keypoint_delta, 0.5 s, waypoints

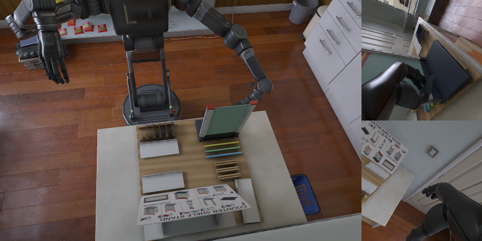R -388 664 574, 0 100 0, 15 0 -99, 96, tips 15 -12 123, 21 106 124, 4 106 125, -13 107 122, -28 104 102. L 344 1056 586, -2 84 -54, 99 10 12, 12, tips 15 -33 125, 24 -60 125, 6 -61 125, -10 -41 62, -21 -40 56. Base. Camera 1981, 4 88 48, 100 -4 0

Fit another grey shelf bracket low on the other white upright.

L499492503505500500496499499t500500500i500500500m500500500r500500503l500500504 B500500500
